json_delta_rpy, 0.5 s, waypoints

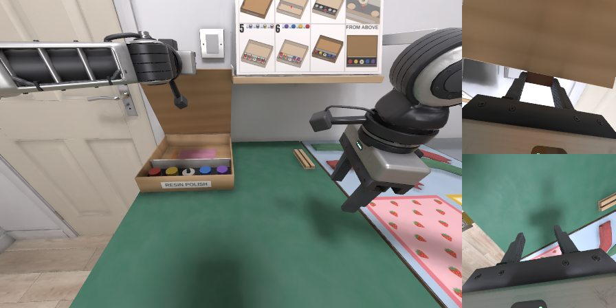R 350 -201 147, 17 -2 -99, 98 -14 17, 59. L 638 174 342, 100 8 -5, -8 100 1, 50. Base. Head 3 33. Camera 129 4 365, 84 4 -55, 5 -100 0

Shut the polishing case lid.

{"right": {"position": {"x": -0.3, "y": 0.3, "z": 0.2}}, "left": {"position": {"x": -45.1, "y": -1.8, "z": -20.1}, "rotation": {"roll": 0.0, "pitch": -1.2, "yaw": -0.4}, "grip": 0.40}, "base": {"forward": 0.0, "left": 0.1, "turn_left": 0.0}, "head": {"pan": 0.1, "tilt": 0.0}}
